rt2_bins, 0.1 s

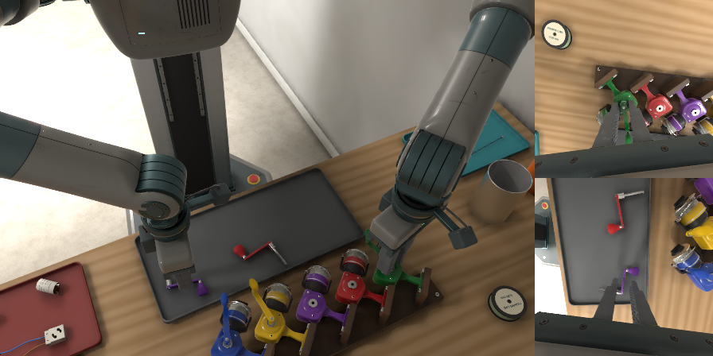R 580 -77 48, 0 0 -100, 100 2 0, 24. L 663 270 82, 1 0 -100, 44 -90 0, 21. Camera 985 -37 825, -58 16 -80, 26 97 0

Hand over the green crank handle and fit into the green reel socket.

0 129 128 122 128 128 128 207 128 128 137 128 128 128 207
